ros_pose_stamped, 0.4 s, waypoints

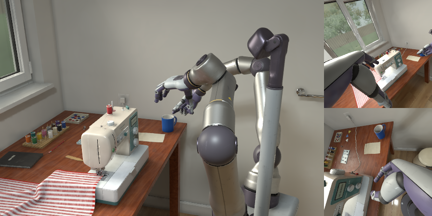R 530 -341 289, 48 73 -48, 28 -65 -71, 9, tips 17 28 136, 24 71 138, 6 36 98, -11 30 87. L 290 78 507, 23 -29 -93, -96 6 -26, 106, tips 17 12 136, 28 -115 137, 5 -116 138, -18 -116 134. Camera -284 1107 928, 49 -80 -35, -85 -52 -1
right_pose: {position: {x: 0.5299, y: -0.3409, z: 0.2894}, orientation: {x: -0.860, y: -0.021, z: -0.292, w: 0.418}}
right_gripper: {position: 0.0086}
right_thumb: {thumb_x: 0.0170, thumb_y: 0.0283, thumb_z: 0.1365}
right_index: {index_x: 0.0242, index_y: 0.0707, index_z: 0.1379}
right_middle: {middle_x: 0.0055, middle_y: 0.0361, middle_z: 0.0975}
right_ring: {ring_x: -0.0109, ring_y: 0.0301, ring_z: 0.0874}
left_pose: {position: {x: 0.2900, y: 0.0785, z: 0.5070}, orientation: {x: 0.657, y: -0.729, z: 0.191, w: 0.012}}
left_gripper: {position: 0.1056}
left_thumb: {thumb_x: 0.0165, thumb_y: 0.0121, thumb_z: 0.1358}
left_index: {index_x: 0.0284, index_y: -0.1149, index_z: 0.1373}
left_middle: {middle_x: 0.0055, middle_y: -0.1156, middle_z: 0.1378}
left_ring: {ring_x: -0.0176, ring_y: -0.1160, ring_z: 0.1338}

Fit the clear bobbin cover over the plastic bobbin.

right_pose: {position: {x: 0.6062, y: -0.3784, z: 0.1563}, orientation: {x: -0.860, y: -0.066, z: -0.424, w: 0.277}}
right_gripper: {position: 0.0097}
right_thumb: {thumb_x: 0.0160, thumb_y: 0.0283, thumb_z: 0.1365}
right_index: {index_x: 0.0242, index_y: 0.0737, index_z: 0.1379}
right_middle: {middle_x: 0.0055, middle_y: 0.0361, middle_z: 0.0985}
right_ring: {ring_x: -0.0109, ring_y: 0.0311, ring_z: 0.0884}
left_pose: {position: {x: 0.2899, y: 0.0786, z: 0.5070}, orientation: {x: 0.657, y: -0.729, z: 0.191, w: 0.012}}
